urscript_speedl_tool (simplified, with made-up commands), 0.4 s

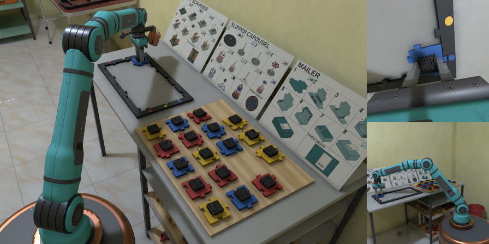R -215 861 1587, 0 100 0, -50 0 87, 41. Camera 893, 1 63 77, 100 -2 0

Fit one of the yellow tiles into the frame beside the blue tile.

speedl(in_tool([-0.001, 0.000, -0.006, 0.00, 0.00, 0.00]), a=5)
rq_move(120)
